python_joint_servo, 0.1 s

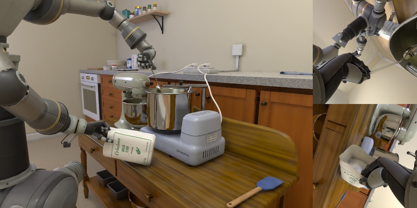R joints 36 1 -110 70 -53 -66 38, 383 147 111, 88 -21 -42, 24 97 1, 0, tips 13 33 104, 20 43 105, 5 44 105, -9 36 46, -18 35 43. L joints -62 117 19 72 14 86 -53, 504 369 407, 60 -78 -17, 80 55 25, 0, tips 12 -35 104, 20 -43 105, 5 -45 105, -9 -36 47, -18 -36 43. Torso joints 250. Camera 661 -622 408, -12 98 -18, 99 12 -1
right.servo_j([0.622, 0.012, -1.918, 1.218, -0.922, -1.158, 0.665])
right.gripper.move(0.000)
right.move_thumb(0.013, 0.033, 0.104)
right.move_index(0.020, 0.043, 0.105)
right.move_middle(0.005, 0.044, 0.105)
right.move_ring(-0.009, 0.036, 0.046)
right.move_little(-0.018, 0.035, 0.043)
left.servo_j([-1.086, 2.037, 0.335, 1.257, 0.248, 1.493, -0.932])
left.gripper.move(0.000)
left.move_thumb(0.012, -0.035, 0.104)
left.move_index(0.020, -0.043, 0.105)
left.move_middle(0.005, -0.045, 0.105)
left.move_ring(-0.009, -0.036, 0.047)
left.move_little(-0.018, -0.036, 0.043)
torso.move(0.250)

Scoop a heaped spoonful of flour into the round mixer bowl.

right.servo_j([0.622, 0.012, -1.915, 1.221, -0.916, -1.158, 0.663])
right.move_thumb(0.017, 0.049, 0.097)
right.move_index(0.018, 0.035, 0.101)
right.move_middle(0.005, 0.037, 0.102)
right.move_ring(-0.009, 0.036, 0.047)
left.servo_j([-1.052, 2.015, 0.323, 1.295, 0.223, 1.461, -0.948])
left.move_thumb(0.016, -0.056, 0.094)
left.move_index(0.016, -0.029, 0.098)
left.move_middle(0.005, -0.038, 0.101)
left.move_ring(-0.009, -0.035, 0.047)
left.move_little(-0.018, -0.035, 0.043)
